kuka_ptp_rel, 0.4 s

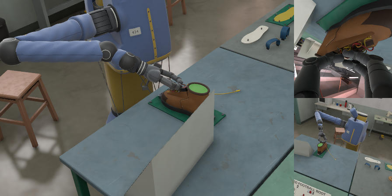R joints 118 65 -110 127 -29 2 -8, 744 -137 926, 49 70 -52, -87 39 -30, 0, tips 0 -8 158, 15 8 160, -15 9 159. Torso joints 406. Base. Camera 1942 -880 1911, -73 35 -59, 49 87 -9

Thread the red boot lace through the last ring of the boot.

PTP_REL {A1 0.03, A2 -0.09, A3 0.15, A4 0.15, A5 -0.11, A6 -0.12, A7 0.26}
